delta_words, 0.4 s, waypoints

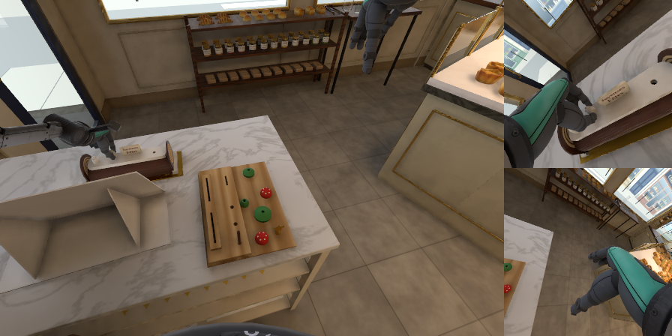R 222 186 485, 0 100 0, 12 0 99, 96, tips 15 -12 123, 21 106 124, 4 106 125, -13 107 122, -28 104 102. L -469 532 555, -2 100 4, 25 5 -97, 4, tips 16 -33 124, 16 -60 125, 7 -45 63, -10 -43 56, -22 -41 51. Base. Camera 626, 0 74 68, 100 0 0

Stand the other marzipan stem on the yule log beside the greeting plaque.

R down 1 tipaway 0 L left 1 down 1 open 4t500503500i500497500m500500500r500500500l500500500 B500500500
